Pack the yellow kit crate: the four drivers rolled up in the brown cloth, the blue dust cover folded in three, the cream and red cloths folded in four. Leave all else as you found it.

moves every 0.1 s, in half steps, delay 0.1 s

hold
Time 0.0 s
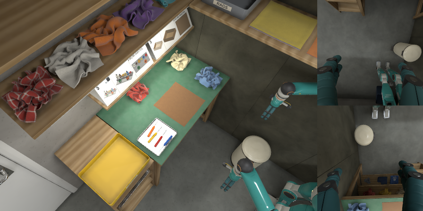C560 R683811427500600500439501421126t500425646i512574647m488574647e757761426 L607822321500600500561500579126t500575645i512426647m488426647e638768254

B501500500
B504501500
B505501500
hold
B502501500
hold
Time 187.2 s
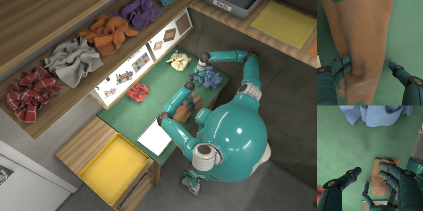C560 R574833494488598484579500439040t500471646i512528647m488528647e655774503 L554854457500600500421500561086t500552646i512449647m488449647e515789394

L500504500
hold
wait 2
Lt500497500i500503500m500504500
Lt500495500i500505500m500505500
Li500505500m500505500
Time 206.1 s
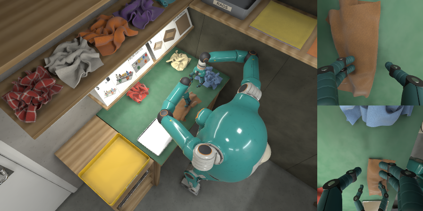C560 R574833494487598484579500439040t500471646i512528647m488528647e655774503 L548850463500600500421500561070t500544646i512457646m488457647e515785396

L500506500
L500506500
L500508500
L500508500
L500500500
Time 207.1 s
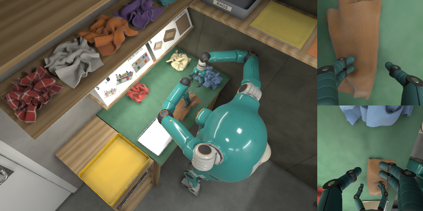C560 R574833494487598484579500439040t500471646i512528647m488528647e655774503 L548851463500600500421500561069t500544646i512458647m488457647e516785396

hold
hold
Lm500501500
hold
Li500499499
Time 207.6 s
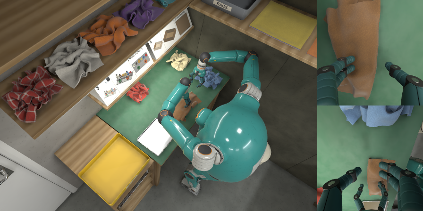C560 R574833494488598484579500439040t500471646i512528647m488528647e655774503 L548851463500600500421500561070t500544646i512457647m488457646e515785396

hold
hold
hold
Li500501500
hold
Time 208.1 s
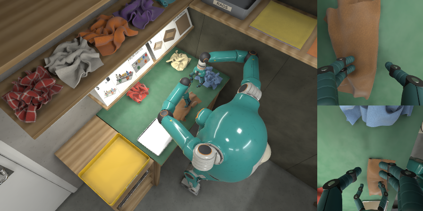C560 R574833494487598484579500439040t500471646i512528647m488528647e655774503 L548851463500600500421500561070t500544646i512457646m488457646e515785396

hold
Lm500500501
L496500502
L491502506
L489502509
L489502509
L490502507
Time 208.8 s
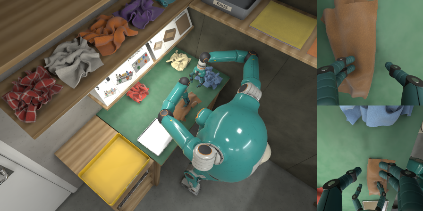C560 R574833494488598484579500439040t500471646i512528647m488528647e655774503 L546851464500600500421500561070t500544646i512457646m488457647e516785396

L490500507
L489500509
L491500509m500500499
L491502509
L490504507
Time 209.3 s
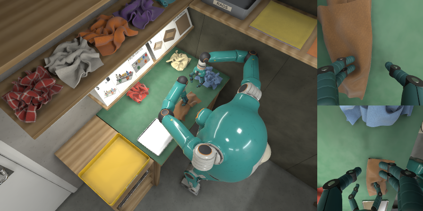C560 R574833494487598484579500439040t500471646i512528647m488528647e655774503 L543851466500600500421500561069t500544646i512457646m488457647e516785397

L490504507501500498500
L490504507
L490502507i500499501
L490500510
L490500510
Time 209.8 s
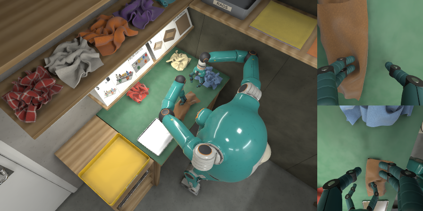C560 R574833494488598484579500439040t500471646i512528647m488528647e655774503 L540851468501600500421500561070t500544646i512457647m488457646e517784398

L490502507
L490504507i500501500
L487504508m500501501
L487504508i500502499m500501501
L487504508
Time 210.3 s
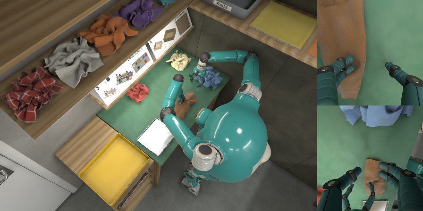C560 R574833494487598484579500439040t500471646i512528647m488528647e655774503 L537851470501600500421501561071t500544646i512455647m488456646e519783399

L489504509
L489504509i500502500
L490502507
L490502507
L487502508
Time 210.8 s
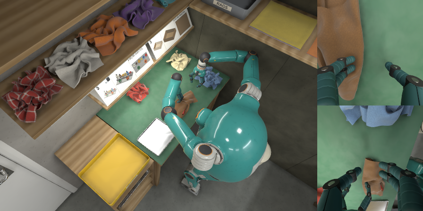C560 R574833494488598484579500439040t500471646i512528647m488528647e655775503 L535851473501600500421501561069t500544646i512458646m488457647e520783400

L489500509i500499500
L490500507
L491502509
L494502505
hold
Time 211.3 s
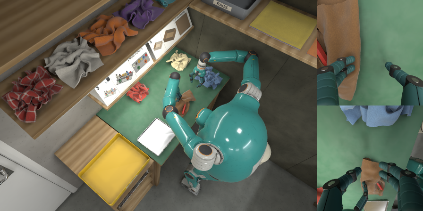C560 R574833494487598484579500439040t500471646i512528647m488528647e655774503 L532851475501600500421500561070t500544646i512457646m488456647e522782401

Lm500501500
hold
Lt500499500i500501501m500503500
L500496500t500497500i500503501m500502500
L500490500t500498500i500502501
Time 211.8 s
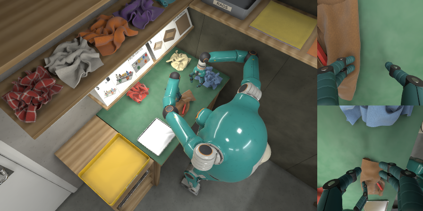C560 R574833494487598484579500439040t500471646i512528647m488528647e655774503 L532851475501600500421500561069t500544646i512457646m488457647e523782401

L502478497t500497500i500502500m500502500
L507466490t500490499i500507499m500508499
L511464481t500496500i500504500m500505500
L513468475i500502500m500502500
L517472470t500492499i500507499m500507499
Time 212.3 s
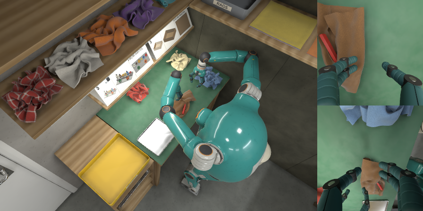C560 R574833494487598484579500439040t500471646i512528647m488528647e655774503 L533844472500600501421500561056t500536645i512463647m488463646e518779400

L517476466t500498500i500501500m500501500
L519480464t500492499i500506499m500506499
L520482462t500499500i500501500m500501500
L522486462t500494500i500505500m500505500
L524492460498496499500t500500501
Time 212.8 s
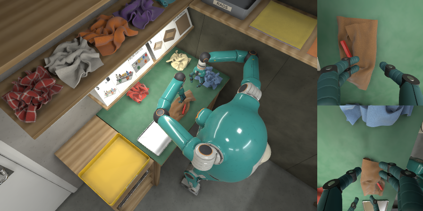C560 R574833494487598484579500439040t500471646i512528647m488528647e655774503 L539838462500600501421500561046t500531645i512468646m488467646e510778394

L525496461497492500500t500496500
L527498463499488502500t500500501i500501500m500501500
L527500463500484500500t500497500i500501500m500501500
L527502463500482500500t500492498i500506499m500506499
L524500470500486500500t500499500i500503501m500504501
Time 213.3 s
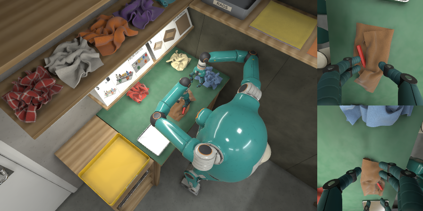C560 R574833494487598484579500439040t500471646i512528647m488528647e655774503 L546837452500600501415499552039t500527646i512471646m488471646e505780390

L518500478498490499500t500494499i500505500m500504500
L511502488t500504501i500500501m500500501
hold
L500500500
hold
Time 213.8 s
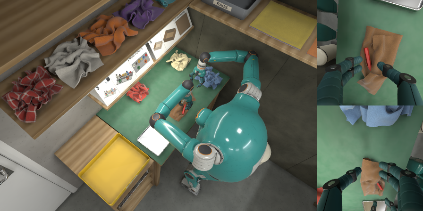C560 R574833494487598484579500439040t500471646i512528647m488528647e655774503 L549837448500600500412500547035t500526645i512475647m488474647e504781388

hold
R498500496502494501500 L500498497
R494500491503486500500 L497498493
R491500486504478501500 L495496489503502500500
R486500482506470502500t500501500i500499500m500499500 L494496484504504498500
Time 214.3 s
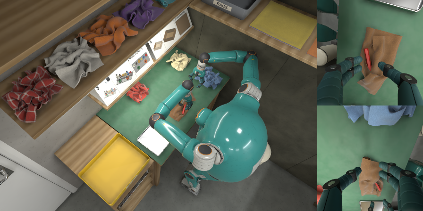C560 R573833493488598485583501445040t500471646i512528647m488528647e654775503 L549837447500600500412500547036t500527645i512474647m488474647e504781388

R484502478506466502500 L496496482505504496500
R483502476506466502500 L494496484
R485502477506466502500 L494494484502504497500
R485500479506466502500 L493494483504504498500
R485502477507466500500 L493496483504504498500
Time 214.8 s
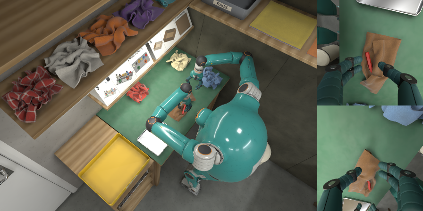C560 R569833487491599487596505474038t500472646i512527647m488527647e648778504 L547835442503600504414500550036t500527645i512474647m488474647e499782383

R483502476507468500500t500501500i500499500m500499500 L494496481502504497500
R485504477506468502500 L494496481504504495500
R484504478506466502500 L493496483
R484504478506466502500 L493498483504504498500
R485504477506466502500 L493498483504504498500
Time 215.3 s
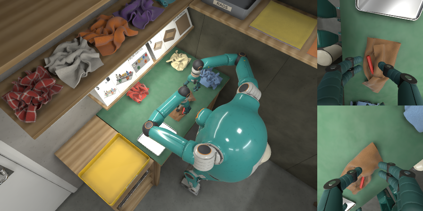C560 R564834481494599491600507506037t500473646i512526647m488526647e641781505 L545834438505600507415501553036t500527645i512474647m488474647e495782377

R485504477506466499500 L493498483504504498500
R483506476506466499500 L493498483504504498500
R483510476506466499500 L494498481504504498500
R485512477503466500500i500499500m500499500 L494498481504504498500
R485514477503466500500 L493498483504504498500
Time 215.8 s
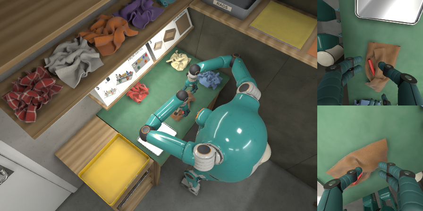C560 R560836474496600494592505538037t500473646i512526647m488526647e632784504 L544834433508599511417500556036t500527645i512474647m488474647e491783371

R483516476506466499500 L491498481502504497500
R483518476506466499500 L492498480502504497500
R483518476504466498500t500501500 L492498480504502498500
R483520476506466499500 L493498483504504498500
R483520476506466499500 L493500483504504498500
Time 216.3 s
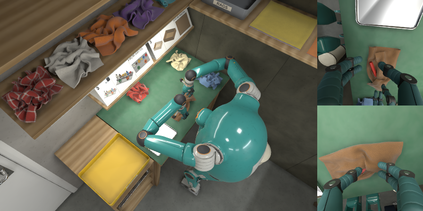C560 R555841468499600497576502565035t500473646i512526647m488525647e623787503 L542833427510598514419500559036t500527645i512474647m488474647e488784364

R487516481503472500500 L494500484504502498500
R491512486503480500500 L494498488502502497500
R496508492502488501500 L497500493501502498500
R498504496500496500500
L500500500
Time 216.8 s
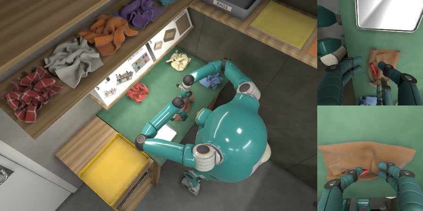C560 R553844464500600500561500579035t500474646i512525647m488525647e617790501 L540833424513598517421500561036t500527645i512474647m488474647e486784358

hold
hold
R500506500
R502514501t500499500i500501500m500501500
R502518501
R502518501
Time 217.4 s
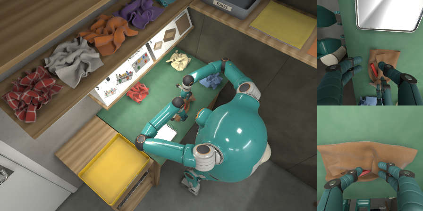C560 R553846464500600500561500579035t500474646i512526647m488526647e617790501 L540833424512598517421500561036t500527645i512474647m488474647e486784358

R500512500
R500506500
hold
hold
hold
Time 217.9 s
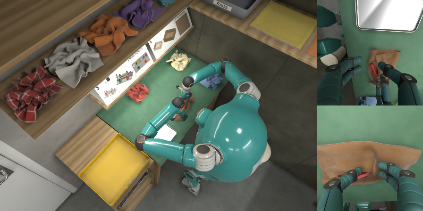C560 R553849464500600500561500579037t500473646i512526647m488526647e618792500 L540833424512598517421500561036t500527645i512474647m488474647e486784358

hold
R500504500
R500506500
R500506500
R499506502
R500506500
R500506500
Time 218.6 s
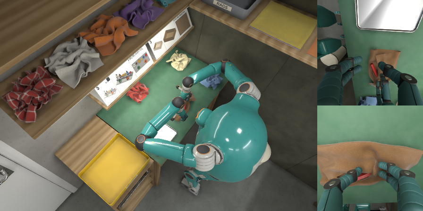C560 R553850464500600500561500579037t500473646i512526647m488526647e618792500 L540833424512598517421500561036t500527645i512474647m488474647e486784358

R500506500
R500508500
R500500500
hold
hold
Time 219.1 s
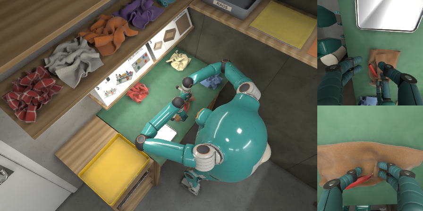C560 R553851464500600500561500579037t500473646i512526647m488526647e618793500 L540833424512598517421500561036t500527645i512474647m488474647e486784358

hold
hold
hold
Rt500502500i500498500m500498500
Rt500506499i500496499m500496499
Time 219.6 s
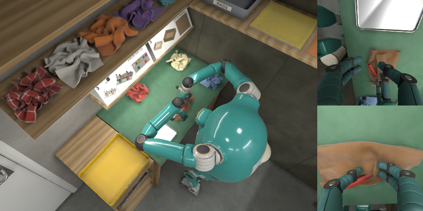C560 R553850464500600500561500579037t500473646i512526647m488526647e618793500 L540833424512598517421500561036t500527645i512474647m488474647e486784358

Ri500495499m500495499
R502500501t500506499i500495499m500495499
R503500502t500504499i500496499m500496499
R503500502t500504499i500496499m500496499
R503500502i500497500
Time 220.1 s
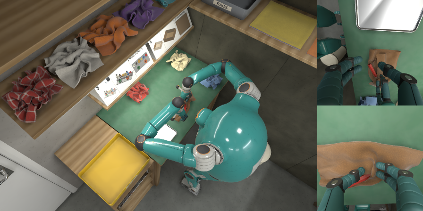C560 R553850465500600500561500579024t500480644i512521646m488521646e618792500 L540833424512598517421500561036t500527645i512474647m488474647e486784358

Rm500497500
R502500504t500502500i500498500
Rm500498500
Rt500502500i500498500m500498500
R502500501t500502500i500498500
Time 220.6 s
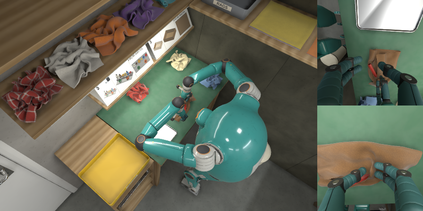C560 R554850465500600500561500579018t500483644i512518645m488517645e619792501 L540833424512598517421500561036t500527645i512474647m488474647e486784358

Ri500498500m500498500
R500500500t500502500i500498500
Ri500498500m500498500
Rt500503500i500497500m500497500
hold
Rt500503499i500497499m500497499
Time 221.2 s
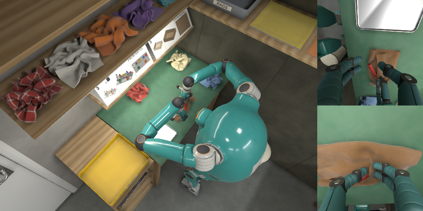C560 R554850465500600500561500579012t500486644i512515646m488514645e619792501 L540833424512598517421500561036t500527645i512474647m488474647e486784358

Rt500503499i500497499m500497499
hold
Rm500498500
Rt500501500i500499500
Rt500501500
Ri500499500m500499500
Rt500501500
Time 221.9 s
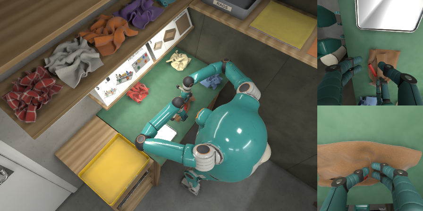C560 R554850465500600500561500579003t500490643i512510645m488510645e619792501 L540833424512598517421500561036t500527645i512474647m488474647e486784358

Rt500501500i500499500m500499500
Ri500499500m500499500
Rt500501500
Rt500505498i500496499m500496499
Rt500510495i500492497m500492497
Rt500510495i500492497m500492497
Ri500492497m500492497
